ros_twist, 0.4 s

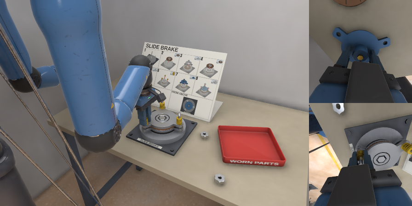R 367 -85 83, 0 0 -100, 99 13 0, 21. L 422 283 27, 0 0 -100, -38 -92 0, 58. Base. Camera -140 -574 586, 65 56 -52, 63 -77 -4

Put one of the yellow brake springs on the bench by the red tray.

right_twist: {linear: {x: -0.002, y: 0.001, z: 0.063}, angular: {x: 0.00, y: 0.00, z: 0.00}}
right_gripper: {position: 0.000}
left_twist: {linear: {x: 0.002, y: 0.001, z: 0.064}, angular: {x: 0.00, y: 0.01, z: 0.00}}
left_gripper: {position: 0.038}
cmd_vel: {linear: {x: 0.000, y: 0.000}, angular: {z: 0.000}}
